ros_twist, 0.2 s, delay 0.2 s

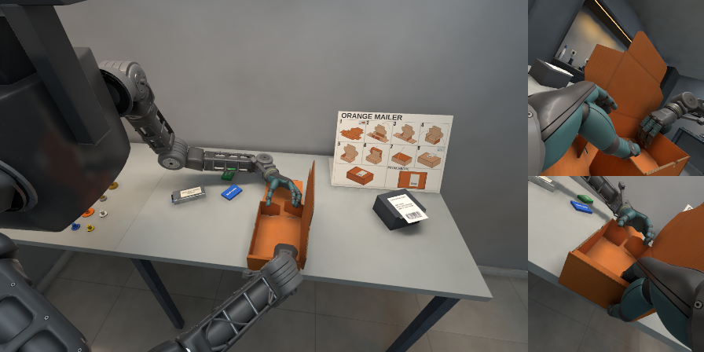R 497 -14 879, 0 6 -100, 9 99 6, 13, tips 15 36 125, 21 65 125, 4 62 125, -12 63 122. L 486 204 932, -4 -96 -27, -93 14 -35, 74, tips 28 -5 125, 21 -94 126, 4 -95 125, -12 -96 121. Base. Camera 505 -424 1607, -9 75 -66, 99 10 -2

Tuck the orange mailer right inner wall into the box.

right_twist: {linear: {x: -0.001, y: 0.004, z: -0.001}, angular: {x: 0.00, y: 0.00, z: 0.00}}
right_gripper: {position: 0.000}
right_thumb: {thumb_x: 0.015, thumb_y: 0.103, thumb_z: -0.053}
right_index: {index_x: -0.005, index_y: -0.070, index_z: -0.026}
right_middle: {middle_x: 0.000, middle_y: -0.038, middle_z: -0.018}
right_ring: {ring_x: 0.000, ring_y: -0.020, ring_z: -0.003}
left_twist: {linear: {x: -0.009, y: 0.000, z: 0.085}, angular: {x: 0.00, y: 0.00, z: 0.00}}
left_gripper: {position: 0.080}
left_thumb: {thumb_x: 0.000, thumb_y: 0.000, thumb_z: 0.000}
left_index: {index_x: 0.000, index_y: 0.000, index_z: 0.000}
left_middle: {middle_x: 0.000, middle_y: 0.000, middle_z: 0.000}
left_ring: {ring_x: 0.000, ring_y: 0.000, ring_z: 0.000}
cmd_vel: {linear: {x: 0.000, y: 0.000}, angular: {z: 0.00}}
